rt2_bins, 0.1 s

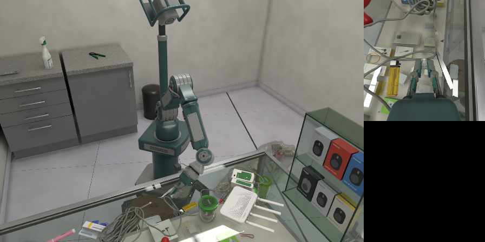R 273 -547 32, -46 -61 -64, -80 60 0, 11. Base. Camera 587 -1352 937, -28 80 -53, 94 33 0

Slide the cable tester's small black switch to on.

0 124 123 135 128 128 130 255 128 128 128
